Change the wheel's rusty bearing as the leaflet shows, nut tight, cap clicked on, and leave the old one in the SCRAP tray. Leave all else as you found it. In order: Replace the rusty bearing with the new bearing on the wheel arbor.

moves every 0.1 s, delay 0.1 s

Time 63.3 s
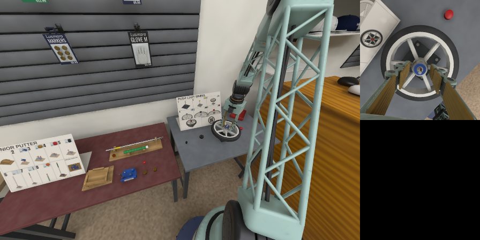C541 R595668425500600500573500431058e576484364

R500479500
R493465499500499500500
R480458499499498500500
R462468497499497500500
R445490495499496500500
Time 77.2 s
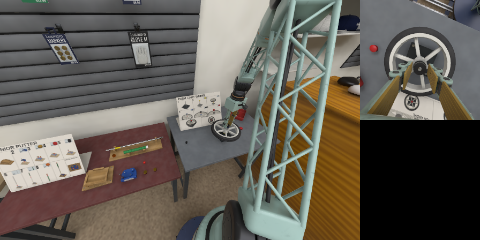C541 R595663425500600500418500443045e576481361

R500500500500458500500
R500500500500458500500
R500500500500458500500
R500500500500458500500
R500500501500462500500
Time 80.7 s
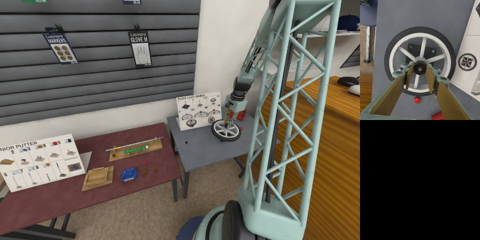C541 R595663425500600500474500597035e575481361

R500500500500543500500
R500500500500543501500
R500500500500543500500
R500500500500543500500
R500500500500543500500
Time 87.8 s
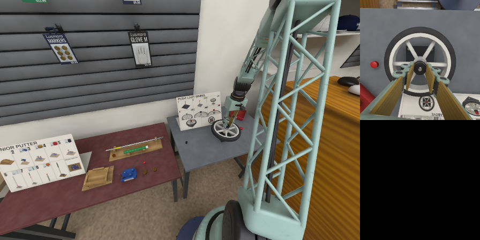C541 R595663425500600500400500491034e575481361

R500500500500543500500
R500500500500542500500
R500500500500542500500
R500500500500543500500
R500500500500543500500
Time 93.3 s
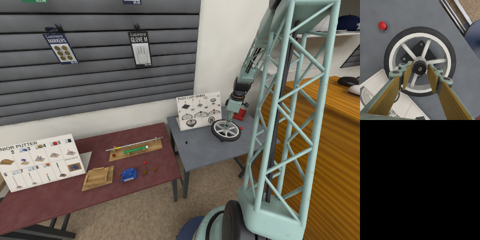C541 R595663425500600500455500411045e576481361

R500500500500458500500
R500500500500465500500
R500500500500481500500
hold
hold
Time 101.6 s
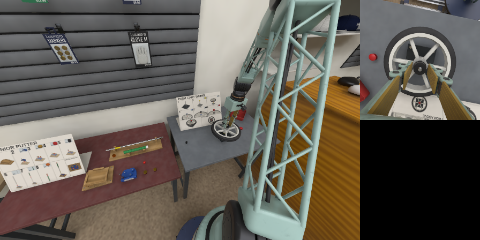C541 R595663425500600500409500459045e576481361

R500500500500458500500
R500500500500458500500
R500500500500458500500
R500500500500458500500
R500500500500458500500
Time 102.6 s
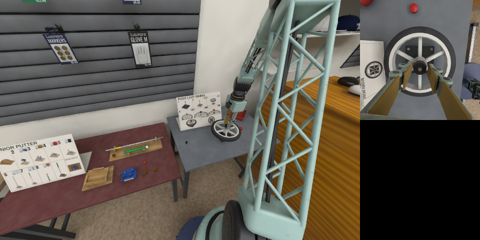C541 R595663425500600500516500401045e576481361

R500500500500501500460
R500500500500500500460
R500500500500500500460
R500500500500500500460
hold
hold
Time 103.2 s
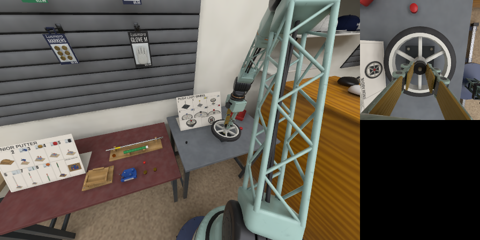C541 R595663425500600500516500401034e576481361

R500500500500508500500
R500500500500524500500
R500500500500537500500
R500500500500542500500
R500500500500543500500
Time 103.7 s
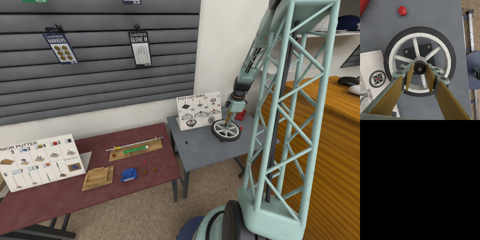C541 R595663425500600500486500401034e576481361

R500500500500543500500
R500500500500543500500
R500500500500542500500
R500500500500542500500
R500500500500542500500
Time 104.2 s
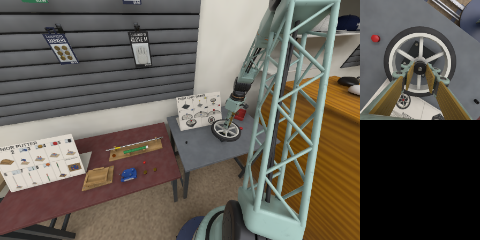C541 R595663425500600500421500439034e576481361

R500500499500543500500
R500500499500543500500
R500500499500543500500
R500500500500542500500
R500500500500542500500
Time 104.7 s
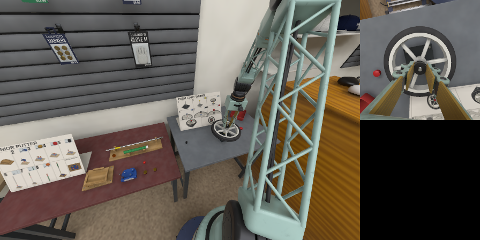C541 R595663425500600500401500511034e576481361

R500500500499543500500
R500500500499543500500
R500500500500542500500
R500500499500542499500
R500500500500542500500
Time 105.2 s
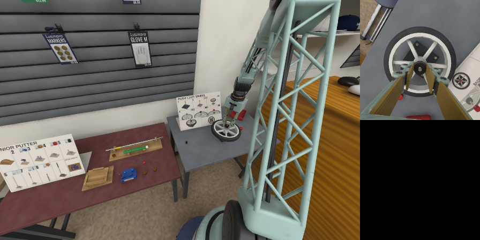C541 R595663425500600500436500577034e576481361

R499500500500543501500
R500500500500543501500
R500500500500543500500
R500500500500542500500
R500500500500542500500
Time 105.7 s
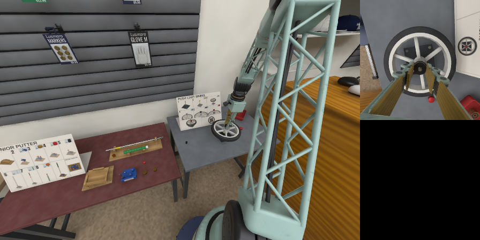C541 R595664425500600500508500600034e576481361

R499500500500543500500
R500500500500543500500
R500500500500543501500
R500500500500542500500
R500500500500543500500
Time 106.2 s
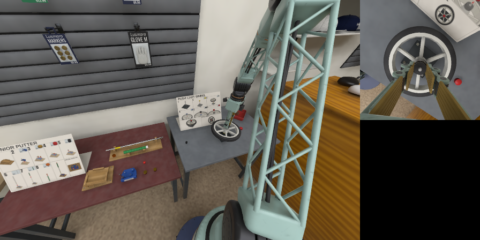C541 R595664425500600500575500566034e576482362

R500500500500541500500
R500500500501537500500
R500500500501532500500
R500500500500526500500
R500500500500516500500
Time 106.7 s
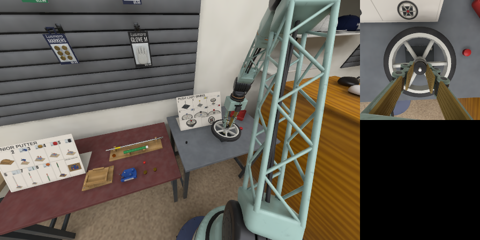C541 R595664425500600500600500506035e576481361

hold
hold
R500500500500501500524
hold
hold
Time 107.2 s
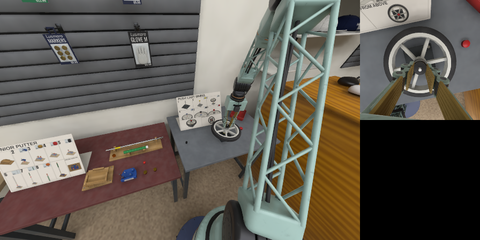C541 R595664425500600500600500492036e576481361

hold
hold
R500491500
R501479500
R512471505
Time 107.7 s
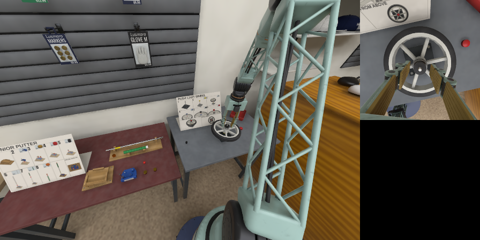C541 R595663425500600500600500491058e575481361

R529472514
R546486521
R555501525
R558513527
R559515527
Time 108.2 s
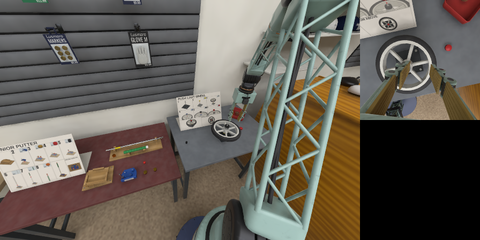C541 R611653432500600500600500491058e583481358

R557519525
R554526524
R541540519
R525552511
R510551505
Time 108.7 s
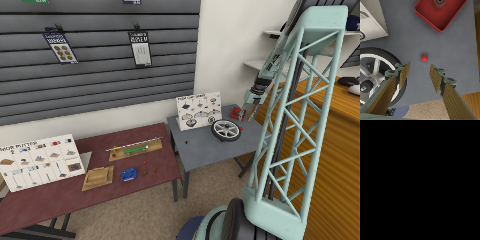C541 R638665444498600498600502491058e601499369

R503539502
R500520500502500498500
R499508499
R500502500
hold
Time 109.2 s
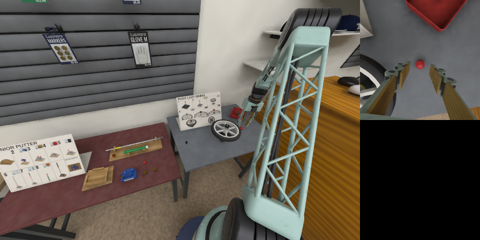C541 R641681445500600499600500491058e605509375

hold
hold
hold
R500501500
hold
hold
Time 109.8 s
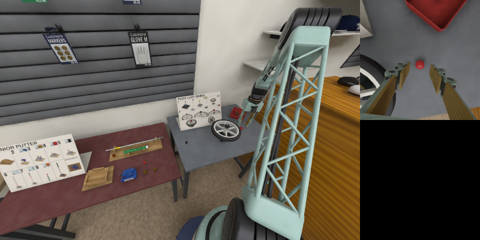C541 R641681445500600500600500491058e605509375

hold
R500512500
R500524500
R500528500
R500520500
R500510500
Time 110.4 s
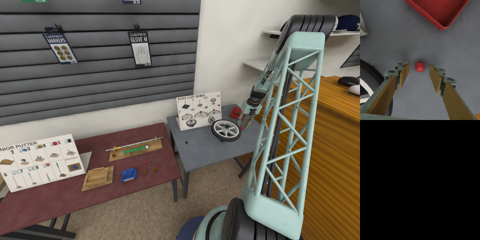C541 R641689445500600499600500491058e606514378

hold
hold
R500500499500500500460
R500501500500500500460
R500500500500500500460
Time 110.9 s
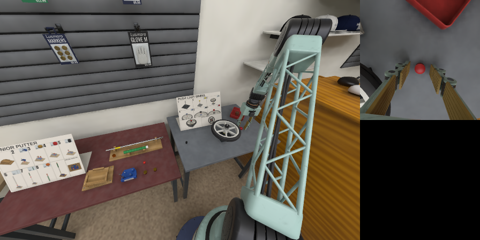C541 R641692445500600500600500491058e607515379

hold
R500500500500500500460
R500500500500500500468
hold
hold
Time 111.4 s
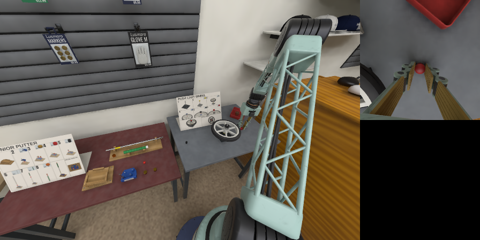C541 R641692445500600500600500491029e607515379

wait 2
R500487500
R500472500
R500451499
R498442499
R488438495
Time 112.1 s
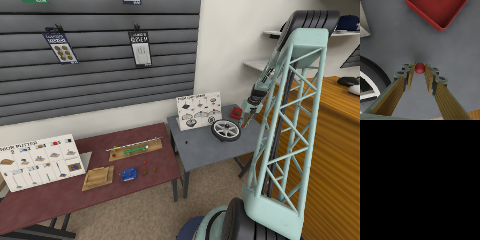C541 R641681445501600501600500491029e605508375

R475444490
R459460483
R447475477
R441486473
R439489472
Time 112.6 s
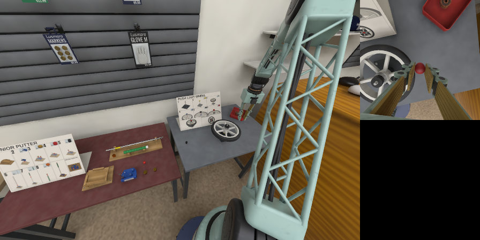C541 R626657439501600502600499491029e591488362

R440490473
R444492475
R459501481
R475510489
R489511496
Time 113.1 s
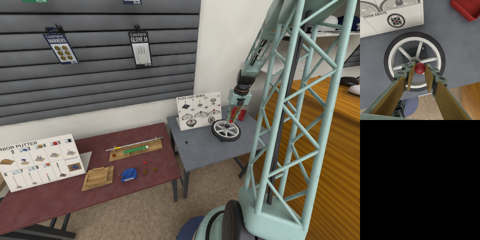C541 R598653426502600501600498491029e575476356

hold
hold
hold
R500505500
R500509500
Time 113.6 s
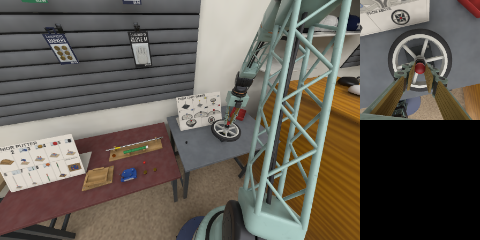C541 R595655425500600500600500491029e574477357

R500512500
R500511500
R500510500
R500510500
hold
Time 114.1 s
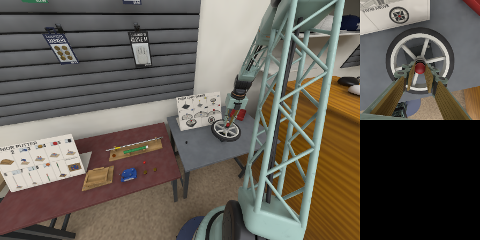C541 R595660425500600500600500491029e575480360

R500507500
hold
hold
R500503500
R500499500
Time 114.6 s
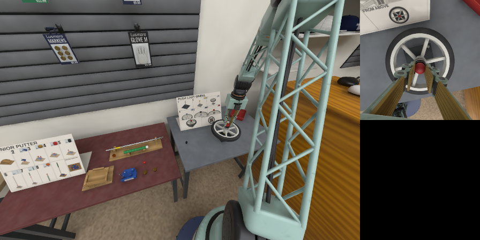C541 R595660425500600500600500491029e575480360

R500498500
hold
hold
R500498500500500500529
hold
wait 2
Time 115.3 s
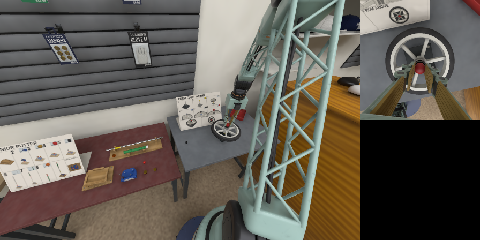C541 R595660425500600500600500491033e575480359

hold
hold
R500493500500500500540
R500479500500500500540
R500461500500500500540
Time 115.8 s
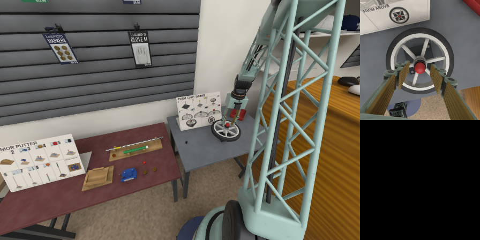C541 R595659425500600500600500491067e575479359

R500446500500500500529
R500445500
R500455500
R500474501
R500490501
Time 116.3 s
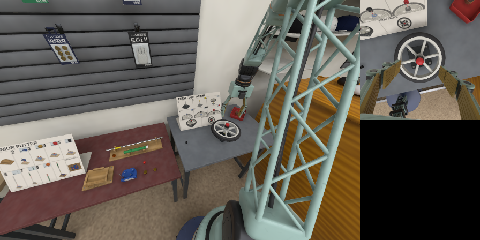C541 R595636425500600501600500491110e571467345

R500498500
hold
hold
hold
hold
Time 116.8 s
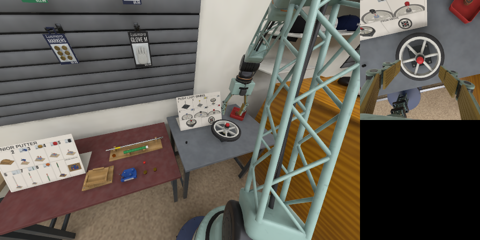C541 R595633425500600500600500491110e570467344

hold
hold
hold
hold
hold
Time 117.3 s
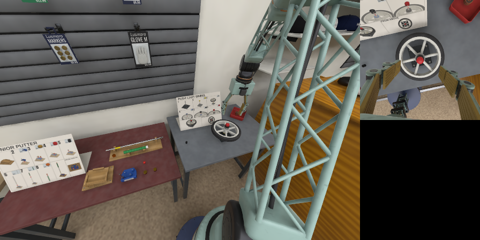C541 R595633425500600500600500491110e570467344

done
